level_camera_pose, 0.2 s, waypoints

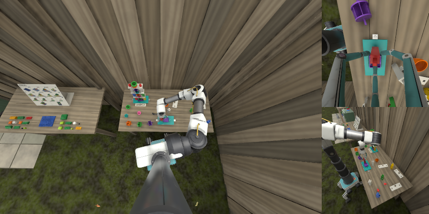R 3 1212 327, 2 100 0, 50 -1 86, 38, tips 0 -26 199, 23 12 199, -20 11 198. Base. Camera 1307, 0 93 36, 100 0 0
R501803332502600500550499586038t500500500i500500500m500500500 B500500500

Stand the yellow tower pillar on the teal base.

R501803332502600501551498586042i501502500m497503501
